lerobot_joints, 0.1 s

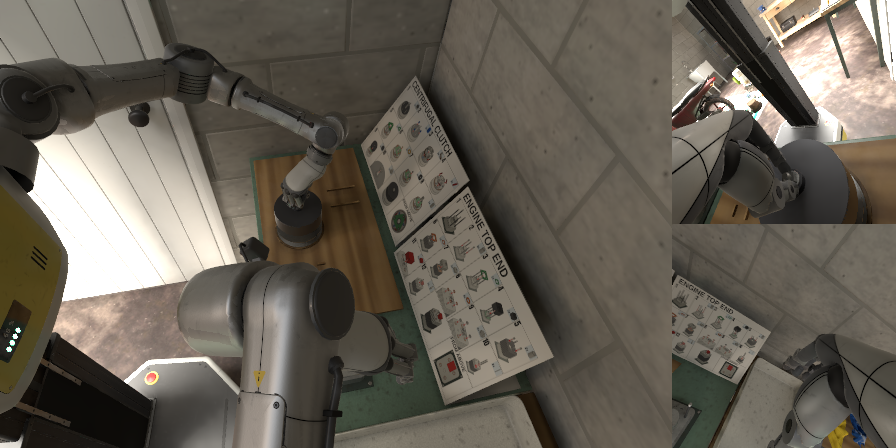R joints 78 53 -53 118 -118 96 -105, 554 -96 502, 0 0 -100, 100 0 0, 104, tips 9 -10 133, 25 112 135, 7 113 135, -11 113 131. L joints 31 60 -46 83 100 -94 -121, 477 446 138, 0 -1 -100, 77 64 -1, 3, tips 17 -38 133, 17 -65 135, 7 -49 67, -11 -47 60. Torso joints 923. Base. Camera 511 -262 1041, 6 57 -82, 100 -7 2
{"right_j1.pos": 78.5, "right_j2.pos": 53.0, "right_j3.pos": -53.3, "right_j4.pos": 118.0, "right_j5.pos": -118.3, "right_j6.pos": 96.1, "right_j7.pos": -104.8, "right_grip.pos": 100, "right_thumb_x.pos": 8.8, "right_thumb_y.pos": -10.0, "right_thumb_z.pos": 133.1, "right_index_x.pos": 24.9, "right_index_y.pos": 112.2, "right_index_z.pos": 134.9, "right_middle_x.pos": 6.5, "right_middle_y.pos": 112.7, "right_middle_z.pos": 135.3, "right_ring_x.pos": -11.4, "right_ring_y.pos": 113.1, "right_ring_z.pos": 131.3, "left_j1.pos": 30.9, "left_j2.pos": 60.3, "left_j3.pos": -45.6, "left_j4.pos": 82.9, "left_j5.pos": 100.2, "left_j6.pos": -93.6, "left_j7.pos": -121.0, "left_grip.pos": 3, "left_thumb_x.pos": 16.5, "left_thumb_y.pos": -37.8, "left_thumb_z.pos": 133.3, "left_index_x.pos": 16.7, "left_index_y.pos": -65.0, "left_index_z.pos": 135.4, "left_middle_x.pos": 7.4, "left_middle_y.pos": -48.7, "left_middle_z.pos": 67.4, "left_ring_x.pos": -10.7, "left_ring_y.pos": -46.7, "left_ring_z.pos": 60.3, "t1.pos": 922.5, "forward.pos": 0.0, "left.pos": 0.0, "turn_left.pos": 0.0}

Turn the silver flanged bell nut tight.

{"right_j1.pos": 78.5, "right_j2.pos": 52.9, "right_j3.pos": -53.3, "right_j4.pos": 118.0, "right_j5.pos": -118.3, "right_j6.pos": 96.1, "right_j7.pos": -104.8, "right_grip.pos": 100, "right_thumb_x.pos": 8.8, "right_thumb_y.pos": -9.9, "right_thumb_z.pos": 133.1, "right_index_x.pos": 24.9, "right_index_y.pos": 112.2, "right_index_z.pos": 134.9, "right_middle_x.pos": 6.5, "right_middle_y.pos": 112.7, "right_middle_z.pos": 135.4, "right_ring_x.pos": -11.4, "right_ring_y.pos": 113.0, "right_ring_z.pos": 131.4, "left_j1.pos": 30.7, "left_j2.pos": 60.3, "left_j3.pos": -45.7, "left_j4.pos": 83.2, "left_j5.pos": 99.9, "left_j6.pos": -93.1, "left_j7.pos": -120.3, "left_grip.pos": 0, "left_thumb_x.pos": 16.5, "left_thumb_y.pos": -36.8, "left_thumb_z.pos": 133.3, "left_index_x.pos": 16.7, "left_index_y.pos": -66.0, "left_index_z.pos": 135.4, "left_middle_x.pos": 7.3, "left_middle_y.pos": -48.7, "left_middle_z.pos": 67.3, "left_ring_x.pos": -10.7, "left_ring_y.pos": -46.8, "left_ring_z.pos": 60.3, "t1.pos": 922.5, "forward.pos": 0.0, "left.pos": 0.0, "turn_left.pos": 0.0}
